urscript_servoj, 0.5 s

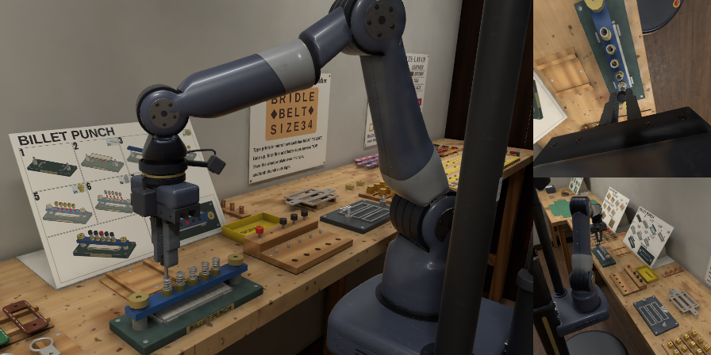R joints -60 31 77 0 72 -31, 299 411 116, 0 0 -100, -100 -1 0, 15. Torso joints 451. Base. Camera -239 779 413, 65 -72 -26, -74 -68 3
servoj([-1.0438, 0.5467, 1.3416, 0.0007, 1.2494, -0.5398])
rq_move(220)
set_torso([0.451])
set_base([0.000, 0.000, 0.0000])

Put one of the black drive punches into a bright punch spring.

servoj([-1.0435, 0.5750, 1.3774, 0.0009, 1.1850, -0.5401])
rq_move(255)
set_base([0.000, 0.000, -0.0002])
